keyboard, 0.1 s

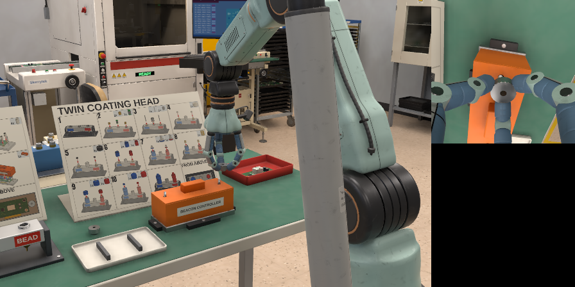R 17 409 1171, 0 100 0, 21 0 -98, 20, tips 0 -18 146, 16 10 146, -15 8 145. Base. Camera 1394, 0 29 96, 100 0 0

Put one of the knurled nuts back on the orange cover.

> a1 x15
